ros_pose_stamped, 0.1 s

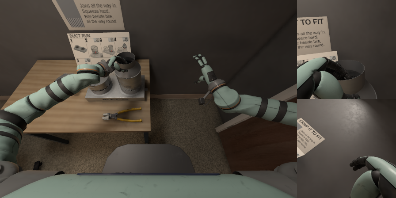R 495 -221 297, 77 28 -57, 54 19 82, 81, tips 13 -21 98, 17 100 98, 3 100 99. L 542 119 274, 29 -66 -70, -96 -18 -22, 30, tips 13 -18 104, 18 -61 105, 3 -60 105. Base. Head 0 54. Camera 106 0 680, 51 0 -86, 0 -100 0
right_pose: {position: {x: 0.4954, y: -0.2212, z: 0.2974}, orientation: {x: 0.510, y: 0.726, z: 0.377, w: 0.265}}
right_gripper: {position: 0.0806}
right_thumb: {thumb_x: 0.0131, thumb_y: -0.0213, thumb_z: 0.0975}
right_index: {index_x: 0.0174, index_y: 0.0999, index_z: 0.0976}
right_middle: {middle_x: 0.0033, middle_y: 0.1003, middle_z: 0.0990}
left_pose: {position: {x: 0.5425, y: 0.1194, z: 0.2740}, orientation: {x: 0.680, y: -0.621, z: 0.356, w: 0.160}}
left_gripper: {position: 0.0304}
left_thumb: {thumb_x: 0.0126, thumb_y: -0.0177, thumb_z: 0.1041}
left_index: {index_x: 0.0180, index_y: -0.0609, index_z: 0.1051}
left_middle: {middle_x: 0.0031, middle_y: -0.0605, middle_z: 0.1052}
base: {forward: 0.0000, left: 0.0000, turn_left: 0.000}
head: {pan: 0.001, tilt: 0.951}

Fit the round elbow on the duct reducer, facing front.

right_pose: {position: {x: 0.4955, y: -0.2212, z: 0.2974}, orientation: {x: 0.510, y: 0.726, z: 0.377, w: 0.265}}
right_thumb: {thumb_x: 0.0130, thumb_y: -0.0216, thumb_z: 0.0976}
right_index: {index_x: 0.0174, index_y: 0.1000, index_z: 0.0976}
right_middle: {middle_x: 0.0033, middle_y: 0.1004, middle_z: 0.0990}
left_pose: {position: {x: 0.5407, y: 0.1250, z: 0.2915}, orientation: {x: 0.680, y: -0.621, z: 0.356, w: 0.160}}
left_thumb: {thumb_x: 0.0127, thumb_y: -0.0174, thumb_z: 0.1041}
left_index: {index_x: 0.0177, index_y: -0.0611, index_z: 0.1048}
left_middle: {middle_x: 0.0031, middle_y: -0.0600, middle_z: 0.1052}
